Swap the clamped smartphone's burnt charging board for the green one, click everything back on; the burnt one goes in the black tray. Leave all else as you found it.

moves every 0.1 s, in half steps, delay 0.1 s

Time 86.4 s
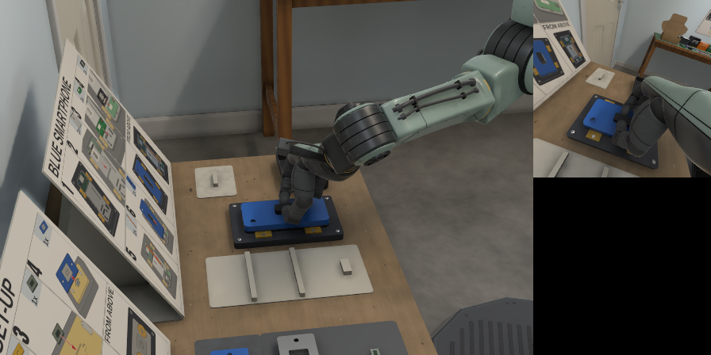C532 R503683511465594498494500600005t522538628i524570631m508554576r487552568e596626533

R500506500499506498500t502512495i502488493
R500510500500500497500t502513494i502487492
R500516500502494499500t503514494
R501522502500492500500t503514495i503486492
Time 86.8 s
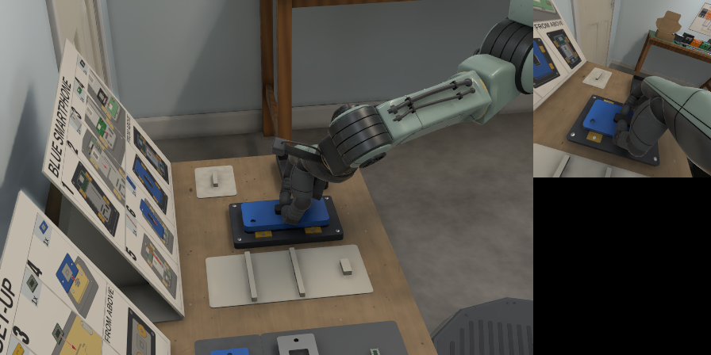C532 R503683510465594499499500600005t522538628i524570631m508554576r487552568e595625532

R501526502499492498500
R501528502500494497500
R498528501
hold
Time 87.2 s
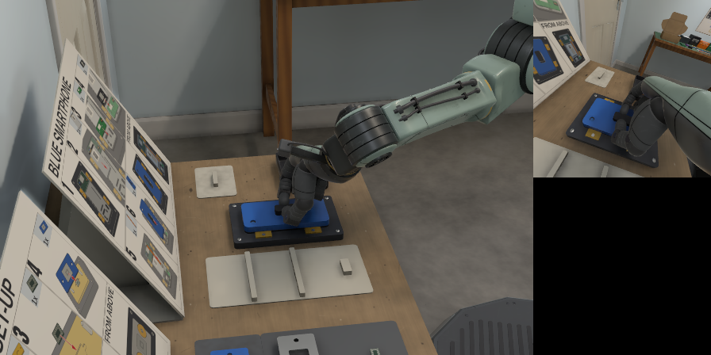C532 R503684510465594497493501600004t524538627i527570630m508554576r487552568e597626534

R496526501
R496518501
R496510501
R496502501
R497496500
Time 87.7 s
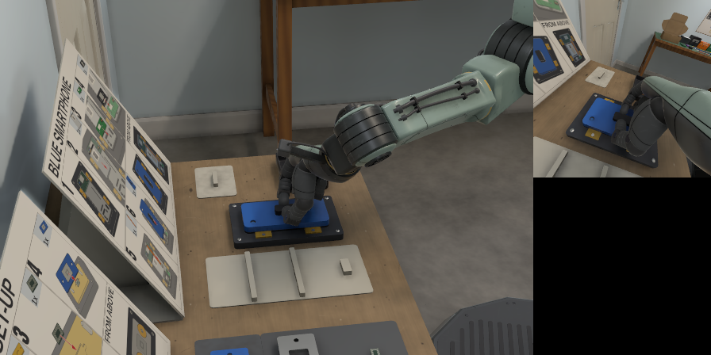C532 R503683510466594497493501600004t524538628i527570630m508554576r487552568e597626534

R498494501
R498494501
R498498501
R497500500t501514493
R497502500
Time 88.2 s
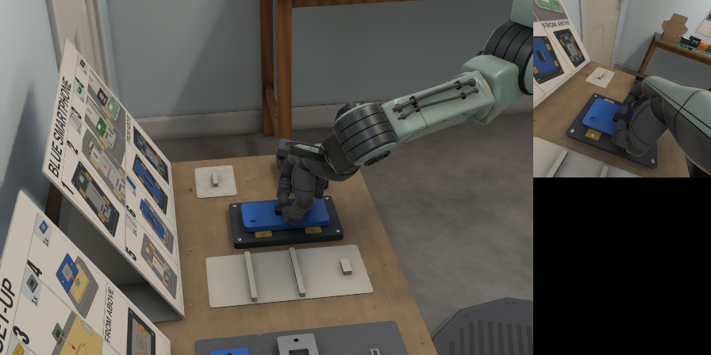C532 R503683510466594497493500600004t523538629i527569631m508554576r487552568e597627534

hold
hold
R500500500
hold
hold
